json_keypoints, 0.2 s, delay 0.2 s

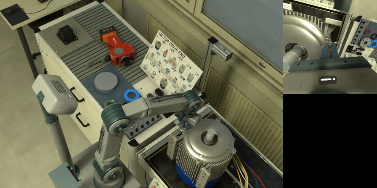R 454 -102 356, 0 0 -100, -27 96 0, 10. Base. Camera -273 -620 1798, 38 45 -81, 78 -63 2
{"arm": {"points": [453.6, -101.7, 476.0, 458.0, -116.4, 356.0, 450.0, -87.6, 355.9]}, "base": [0.0, 0.0, 0.000]}

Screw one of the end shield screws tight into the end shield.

{"arm": {"points": [453.3, -102.2, 476.0, 472.1, -114.7, 356.0, 434.5, -90.3, 355.9]}}
